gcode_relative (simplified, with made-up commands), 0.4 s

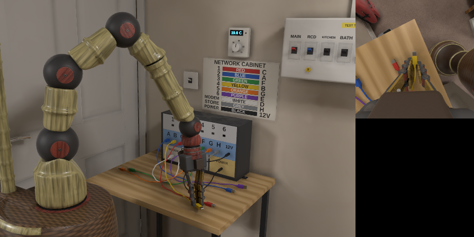R 383 -314 43, -8 -15 -99, -89 46 0, 13. Camera -710 -880 678, 83 49 -25, 51 -86 1

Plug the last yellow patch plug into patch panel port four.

G91 G1 X24.8 Y15.5 Z39.1 A-0.2 B-0.2 C12.7 S0.0
